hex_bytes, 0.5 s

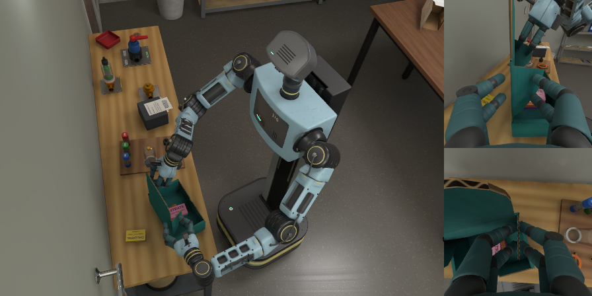R -187 1300 749, -44 89 -15, -32 0 95, 0, tips 19 -6 130, 19 7 130, -19 7 132, -19 -6 131. L -110 1317 583, -50 21 84, 86 0 51, 41, tips 18 29 131, 19 -28 131, -19 -28 131, -19 28 131. Base. Camera 1470, 4 82 57, 100 -5 0

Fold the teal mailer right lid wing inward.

800800800800800800FFF80080080080080080080080080080080080082A7D38B3800800800B4F80080080080086E8048008667FF8007A9802800800800
